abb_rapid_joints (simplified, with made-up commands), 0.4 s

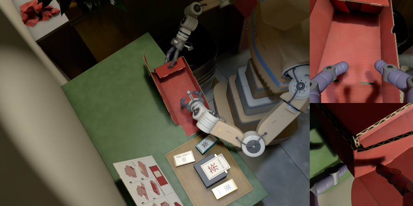R joints 22 22 -19 99 -46 -31 -3, 520 -119 935, 65 59 -49, -21 75 63, 42, tips 0 -30 146, 0 29 147. L joints 61 34 -57 90 -66 1 155, 453 91 960, 13 -70 -71, -94 -31 13, 38, tips 0 28 146, 0 -27 146. Torso joints 539. Base. Camera 511 689 2549, 7 -35 -93, -97 19 -14
T_ROB_R: MoveAbsJ [22.0,22.4,-19.4,99.2,-45.8,-30.9,-3.5], v10, fine, tool0;
T_ROB_R: g_MoveTo 42.4;
T_ROB_R: Set_thumb [0.0,-29.7,146.0];
T_ROB_R: Set_index [0.0,29.3,146.6];
T_ROB_L: MoveAbsJ [61.4,34.2,-57.0,89.7,-66.2,0.5,154.5], v10, fine, tool0;
T_ROB_L: g_MoveTo 38.2;
T_ROB_L: Set_thumb [0.0,27.9,145.8];
T_ROB_L: Set_index [0.0,-26.9,146.4];
Set_torso [539.4];
Set_base [0.0,0.0,0.0];

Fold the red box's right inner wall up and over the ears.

T_ROB_R: MoveAbsJ [22.0,22.3,-19.6,99.0,-45.7,-30.9,-3.7], v10, fine, tool0;
T_ROB_R: g_MoveTo 40.3;
T_ROB_R: Set_thumb [0.0,-29.5,145.9];
T_ROB_R: Set_index [0.0,27.5,146.5];
T_ROB_L: MoveAbsJ [55.2,40.8,-51.5,72.7,-58.2,17.3,142.4], v300, fine, tool0;
T_ROB_L: g_MoveTo 36.8;
T_ROB_L: Set_thumb [0.0,27.0,146.0];
T_ROB_L: Set_index [0.0,-25.9,146.4];
